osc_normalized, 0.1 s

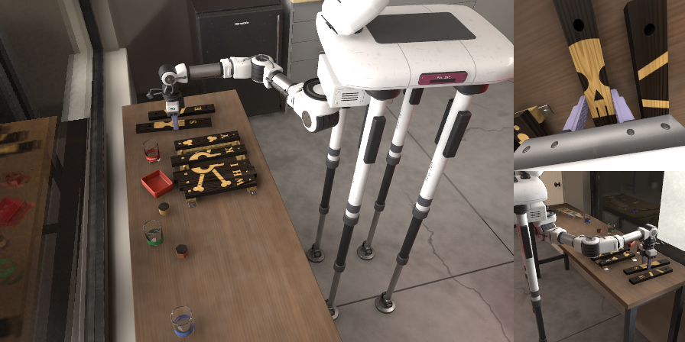R 765 -279 20, 0 1 -100, 4 -100 -1, 41. Base. Camera 568 1154 1073, -7 -72 -69, -100 10 0

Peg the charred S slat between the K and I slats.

[0.000, 0.000, 0.050, 0.000, 0.000, 0.000, 0.52, 0.000, 0.000, 0.000]
